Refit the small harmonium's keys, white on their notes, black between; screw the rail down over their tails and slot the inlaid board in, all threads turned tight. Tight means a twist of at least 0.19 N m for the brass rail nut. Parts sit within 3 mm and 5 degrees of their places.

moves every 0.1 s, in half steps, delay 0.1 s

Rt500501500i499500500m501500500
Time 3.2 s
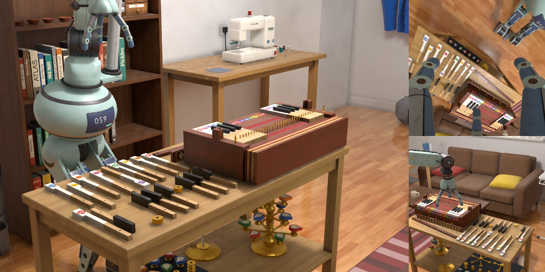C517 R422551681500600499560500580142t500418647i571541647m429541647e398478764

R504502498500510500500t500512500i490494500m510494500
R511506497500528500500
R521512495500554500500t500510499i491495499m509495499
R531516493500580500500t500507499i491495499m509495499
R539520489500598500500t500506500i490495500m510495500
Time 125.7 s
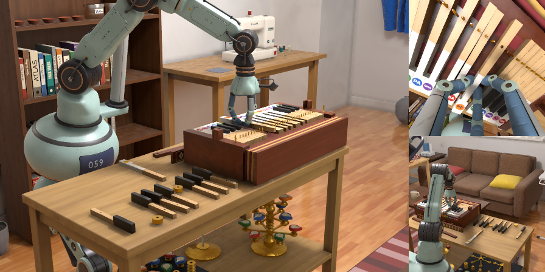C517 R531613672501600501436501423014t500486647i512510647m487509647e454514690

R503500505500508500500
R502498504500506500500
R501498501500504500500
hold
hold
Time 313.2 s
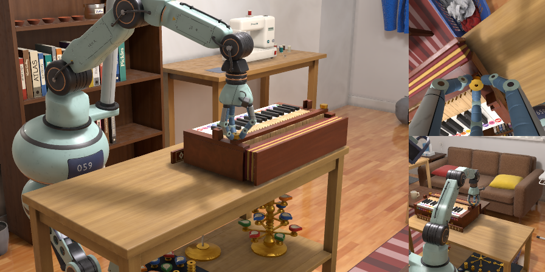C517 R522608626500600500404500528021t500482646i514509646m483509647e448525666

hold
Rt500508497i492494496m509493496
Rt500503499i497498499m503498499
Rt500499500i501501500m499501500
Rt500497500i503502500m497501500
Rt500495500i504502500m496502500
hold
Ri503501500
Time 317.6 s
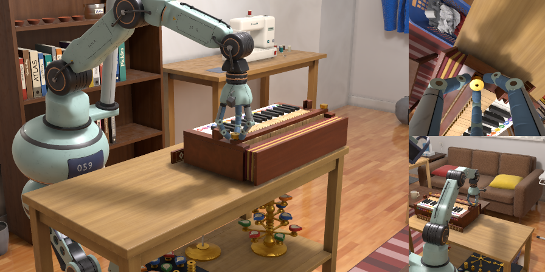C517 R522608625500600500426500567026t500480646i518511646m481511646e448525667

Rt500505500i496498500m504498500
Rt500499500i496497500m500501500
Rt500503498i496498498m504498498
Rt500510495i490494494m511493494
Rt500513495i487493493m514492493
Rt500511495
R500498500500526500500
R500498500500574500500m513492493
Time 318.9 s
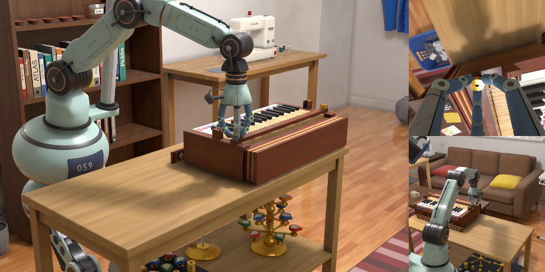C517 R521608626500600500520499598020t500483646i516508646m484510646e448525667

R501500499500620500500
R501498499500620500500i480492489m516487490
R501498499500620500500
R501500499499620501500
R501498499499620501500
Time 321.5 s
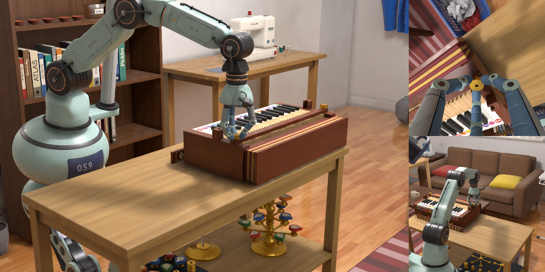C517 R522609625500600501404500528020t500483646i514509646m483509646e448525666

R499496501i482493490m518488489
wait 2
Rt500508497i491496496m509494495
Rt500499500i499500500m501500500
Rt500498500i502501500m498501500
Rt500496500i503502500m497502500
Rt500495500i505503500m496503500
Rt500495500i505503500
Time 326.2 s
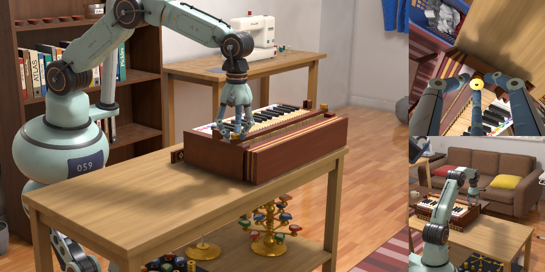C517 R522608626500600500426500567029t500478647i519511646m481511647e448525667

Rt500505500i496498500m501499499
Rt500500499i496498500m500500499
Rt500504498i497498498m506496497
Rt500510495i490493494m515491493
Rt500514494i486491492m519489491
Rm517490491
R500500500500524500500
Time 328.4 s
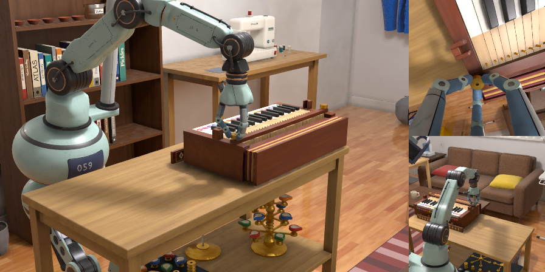C517 R522608626500600500598500482020t500483646i516509646m485509646e448525667

Rt500512495i484493492m514490493
Rt500513494i483492491m515490492
Rt500515492i481491489m517489490
R500500500500522500500t500518491i478490487m521487487
R500500500500560500500
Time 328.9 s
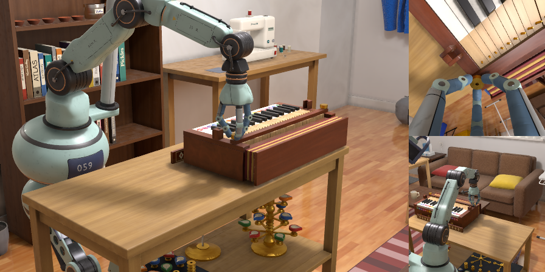C517 R522608626500600500594500465020t500482646i516509646m484509647e448525667

R501500499500586500500t500515493i481491489m517488490
R501500499500596500500t500512495i484493492m513490493
R501500499500578500500t500513494i482494491m514489492
R501500501500538500500t500516492i479494489m515487490
R503500500t500518491i477493487m516486489
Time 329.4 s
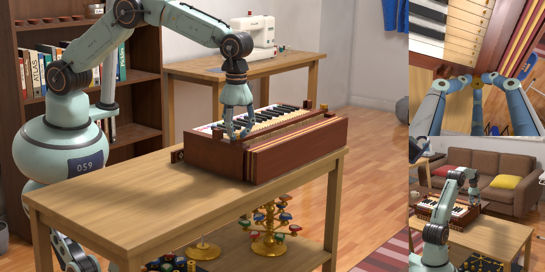C517 R521608626500600501548501412020t500482647i517507646m486510646e448525667

Ri475493486m517484488
hold
R503500500500522500500m516484489
R503500500500562500500
R501500499500588500500
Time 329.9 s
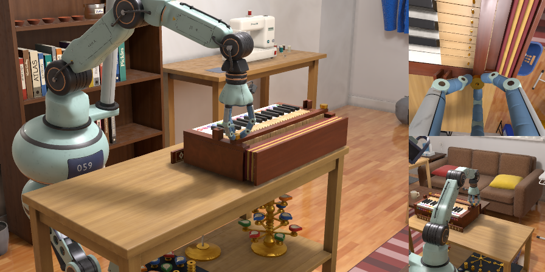C517 R521608626500600501535501406020t500482647i517507646m486510646e448525666

R501500499499598501500i475496487m516482488
R499498499499576501500t501518491i476500488m515479488
R499498499499540499500t501517491i475503489m513476488
Rt501517491i474504488m512474487
R499498499500502500500
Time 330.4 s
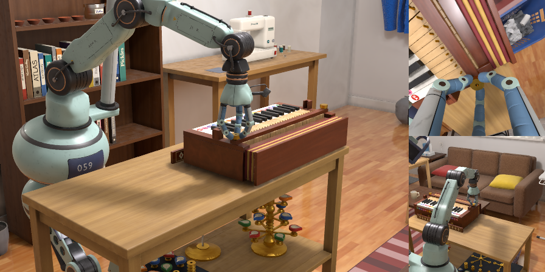C517 R522608626500600500475500403019t500483646i517502645m488514646e448525667

Rt501517491i473506488m511472487
hold
R497498497500520500500t501524485i465502480m519467478
R497498497500552500500t501526484i463500478m522466475
R497498497500556500500t501526484m522465474
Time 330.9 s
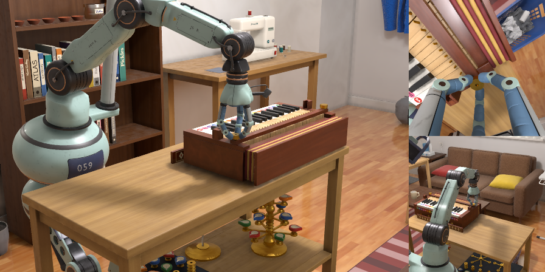C517 R522609626500600501466501406018t500484646i516502645m488514646e448525667

R497498497500534500500t501526484i463502478
Rt502526484i462503478m521463474
Rt502526484i462504478m520462474
Rt502526484i462505478
Rt501514493i478501490m515478488
Rt500501500i500499500m501500500
Rt500498500i502501500m498501500
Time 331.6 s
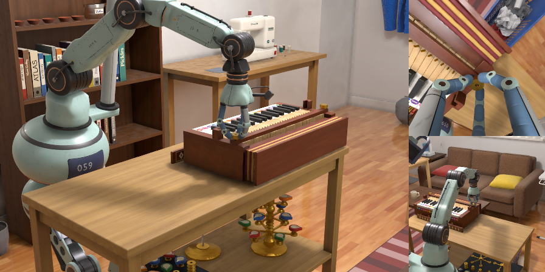C517 R522609626500600501447501415019t500483646i516501645m488514646e448525666

Rt500497500i503503500m496501500
Rt500492499i506508500m490502500
Rt500491499i506511501m490501500
Ri504510501m492499500
Rt500498500i501506501m496498500
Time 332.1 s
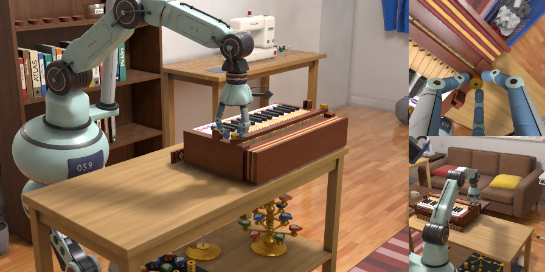C517 R522608625500600501446501416035t500474646i523507645m480516646e448525666

hold
Rt500501501
Rm500499500
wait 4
R500502500
hold
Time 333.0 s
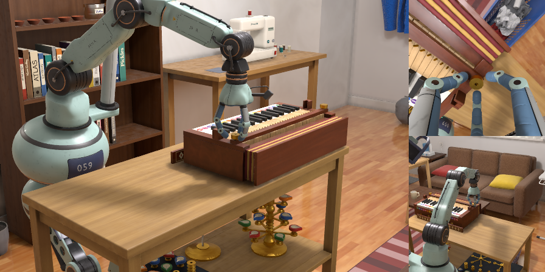C517 R522608626500600501446501416039t500472647i524513646m477514646e448525666

hold
hold
R500480500
R499460507499496499500
R495450539494480495500
R490454577491460492500
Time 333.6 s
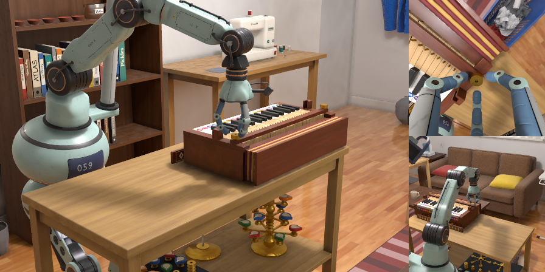C517 R522604626501600500447501415039t500473647i524513646m477514646e447523667

R485472607485446490500
R483494621482438490500
R483506624481436491500
R483508624480436493500
R482508626477436496500
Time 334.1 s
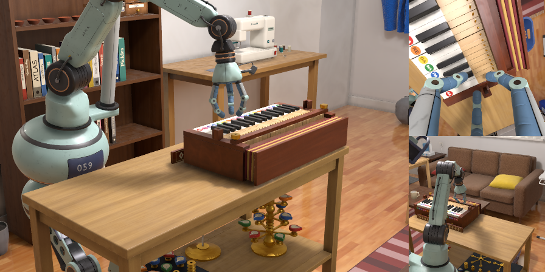C517 R518599657513598487500487401039t500473647i524513646m477514646e431503686

R480508624476436497500
R483512624474438499500
R484518620474440499500
R484540611473446500500
R487566596477454501500
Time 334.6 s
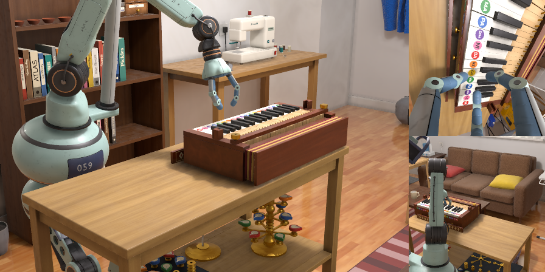C517 R515602687525594476549466419039t500473647i524513646m477514646e425498695

R494590561486470501500
R497600527494486500500
R499584507
R500558500
R499526499
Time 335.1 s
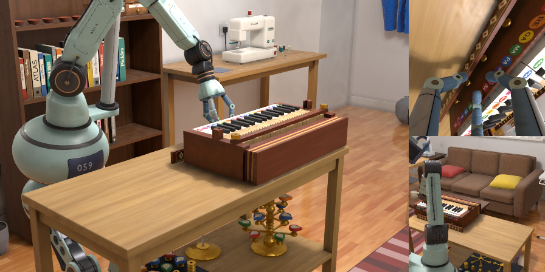C517 R513624701531591471566458438039t500473647i524513646m477514646e437504702

R499508499
hold
hold
Ri491495500m508495500
hold
Rm507496500
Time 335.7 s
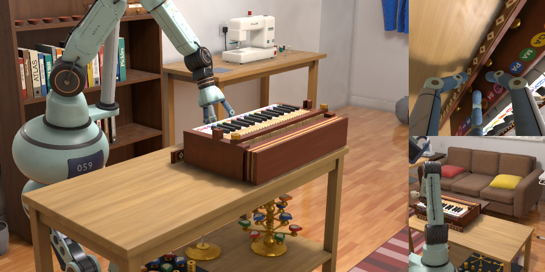C517 R513627701531591471566458438037t500473647i523512646m478513646e439505702

hold
hold
hold
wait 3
R504504498
R505510497
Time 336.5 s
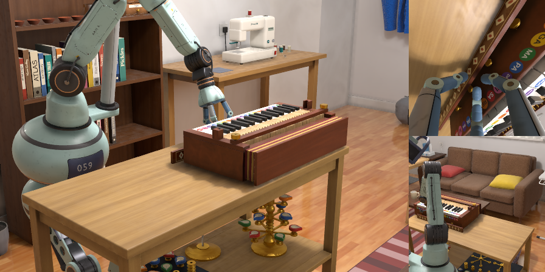C517 R513627701531591471566458438026t500472647i515508646m485509646e439505702

R505514497
R505514497
R503514497
R500516500
R500514500
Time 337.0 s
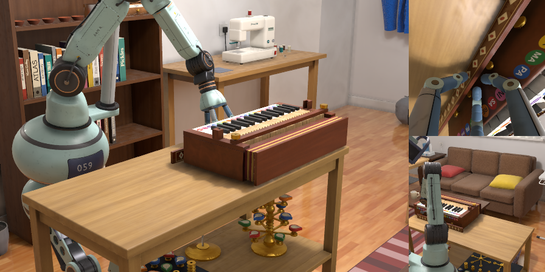C517 R514631700531591471566458438026t500472647i515508646m485509646e442507702

R500512500
R500508500
R500506500
hold
hold
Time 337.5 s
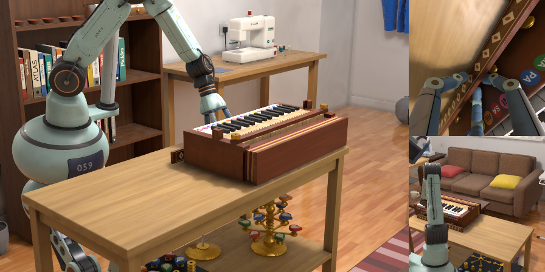C517 R514634700531591471566458438026t500472647i515508646m485509646e444509702

hold
Rt500512501i498499500m502499500
hold
Rt500514499
Rt500513498
Rt500517496i498498500m501498500
